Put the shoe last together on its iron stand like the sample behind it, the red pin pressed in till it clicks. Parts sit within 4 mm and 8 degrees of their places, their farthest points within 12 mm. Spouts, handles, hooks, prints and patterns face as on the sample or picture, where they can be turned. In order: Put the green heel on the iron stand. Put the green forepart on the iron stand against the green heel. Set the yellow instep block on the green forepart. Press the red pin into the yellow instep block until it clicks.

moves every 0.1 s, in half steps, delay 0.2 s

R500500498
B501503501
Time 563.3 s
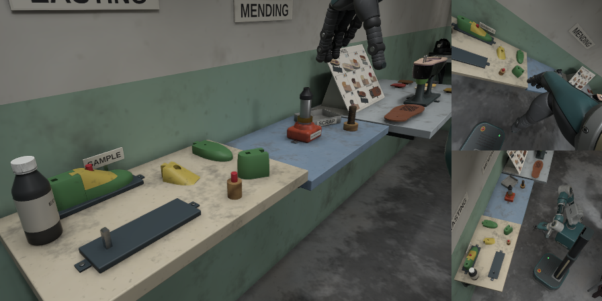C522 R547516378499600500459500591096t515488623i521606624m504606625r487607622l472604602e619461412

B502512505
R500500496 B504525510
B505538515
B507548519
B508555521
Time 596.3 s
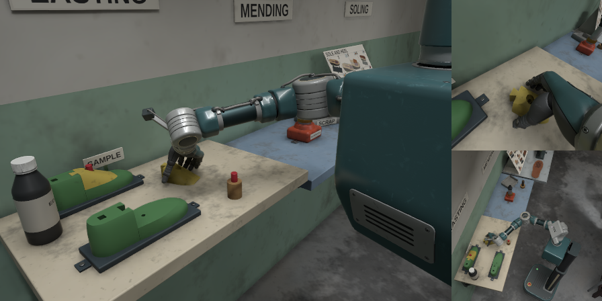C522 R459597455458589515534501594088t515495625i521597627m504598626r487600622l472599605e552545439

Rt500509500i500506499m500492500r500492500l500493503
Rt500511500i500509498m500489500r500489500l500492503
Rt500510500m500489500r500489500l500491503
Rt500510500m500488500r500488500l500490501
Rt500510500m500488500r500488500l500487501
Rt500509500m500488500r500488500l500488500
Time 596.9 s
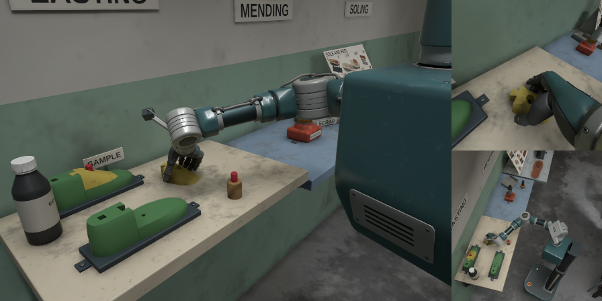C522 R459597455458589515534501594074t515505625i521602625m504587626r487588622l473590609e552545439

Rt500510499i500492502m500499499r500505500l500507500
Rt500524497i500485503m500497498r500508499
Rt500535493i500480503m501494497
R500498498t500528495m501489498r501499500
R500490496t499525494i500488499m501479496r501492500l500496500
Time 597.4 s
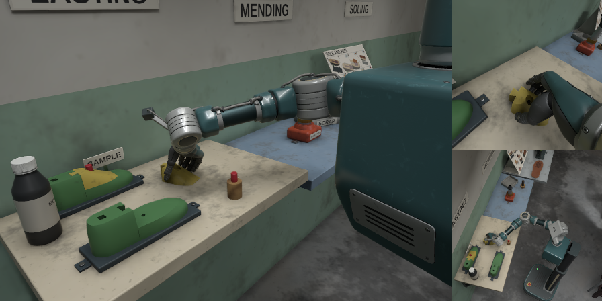C522 R459597455458589515534500594064t516512625i521596627m504584626r487585622l472587610e552545439

R501480494500498500500t499525494i500490499m501478496l500495500
R498468484500492500500t499526494m501478496r501492500
R497460471500486500500t498528493r501492499
R495460455500478500500
R495464443500470500500
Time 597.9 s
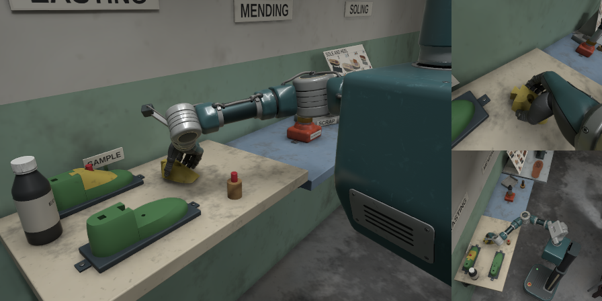C522 R458594454457589514532501595056t517515624i521586627m504585626r487586622l473584609e552544440

R494470435500466500500e511480509
R492472433500464500500e507478507
R492476433500464500500
R492478431500464500500
R492478431500464500500
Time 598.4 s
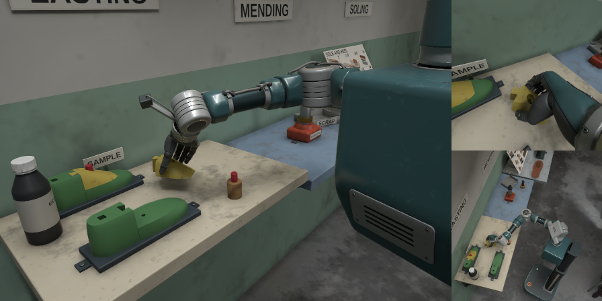C522 R457585439455589503507500600056t517514624i521585627m504585626r488585621l473584609e555539442

R490476430500462500500t497530493i500494500
R490478430500462500500e498484500
R490478430500464500500
R493478429500464500500
R490478430498464500500
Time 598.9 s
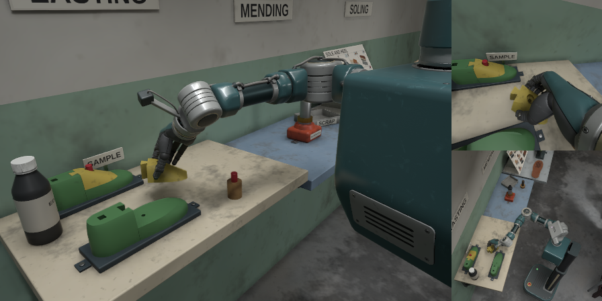C522 R455579421457589489474500597056t517514624i521585627m504585626r488585621l473584609e555536443

R490480430498464500500
R490480432500464500500
R492480433500464500500e493488495
R492484437500466500500
R493490445500472500500
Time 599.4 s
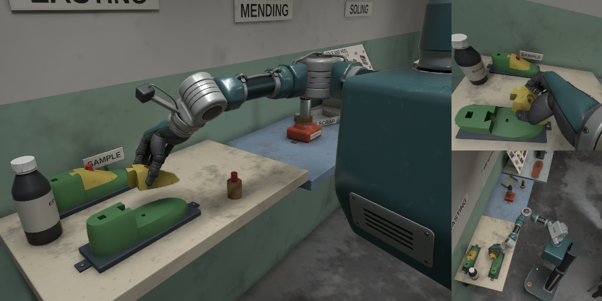C522 R453574403463590476445500583056t516514624i521585627m504585626r488585621l473584609e554534441

R495498457500478500500
R497504473500486500500
R498512484500492500500t496530493m501481496
hold
hold
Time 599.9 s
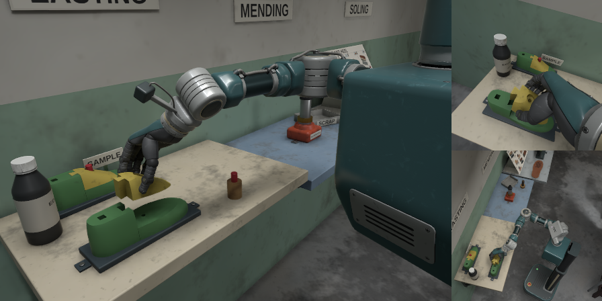C522 R451572390470590468427500569056t516514624i521585627m504585626r488585621l473584609e551533440

hold
R502500498500498500500
R502502496502496498500
R502502496504496497500
R500502496504496497500
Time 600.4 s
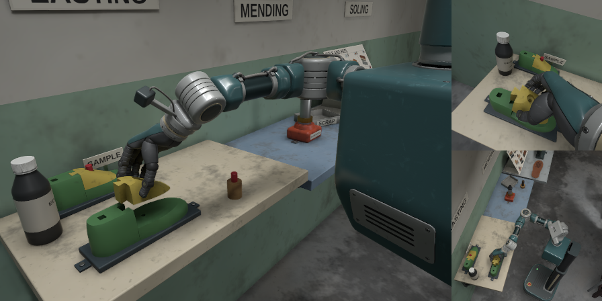C522 R451574390470590467426500567056t515514624i521585627m504585626r488585621l473584609e551534440

R500506496504496498500
R500508496
R502506498502498500500
hold
hold
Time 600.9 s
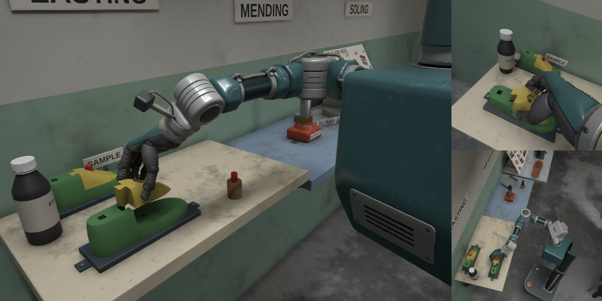C522 R451575389473591469424499565056t515514624i521585627m504585626r488585621l473584609e550533439

hold
R500504498500502498500
R500510496
R500520496t499530493
R500526496
R500534496e500514500
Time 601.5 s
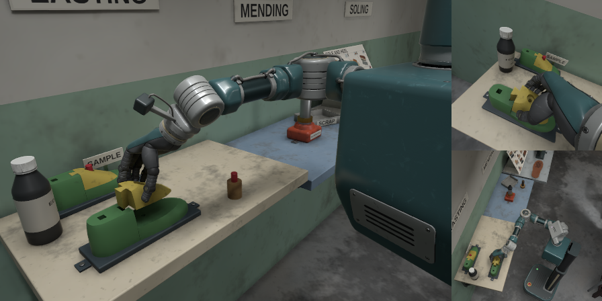C522 R451577389474592470424500565056t515514624i521585627m504585626r488585621l473584609e550534439

R500536496
R500530498
R500520496
R500512498
hold
